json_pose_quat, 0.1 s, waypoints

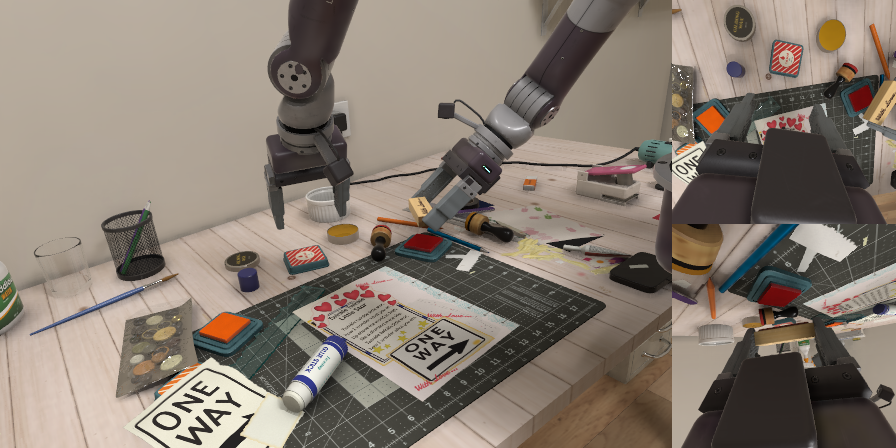R 510 56 74, 38 63 -68, -86 51 -1, 78. L 543 251 125, 35 -12 -93, -32 -95 0, 80. Camera -25 565 378, 78 -49 -39, -57 -82 -11
{"right": {"position": [0.510, 0.056, 0.074], "rotation": [0.350, -0.455, 0.796, 0.193], "gripper": 0.078}, "left": {"position": [0.543, 0.251, 0.125], "rotation": [0.032, 0.968, -0.160, 0.189], "gripper": 0.080}}

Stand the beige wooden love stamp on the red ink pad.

{"right": {"position": [0.512, 0.055, 0.060], "rotation": [0.349, -0.451, 0.798, 0.196], "gripper": 0.068}, "left": {"rotation": [0.032, 0.968, -0.162, 0.187]}}
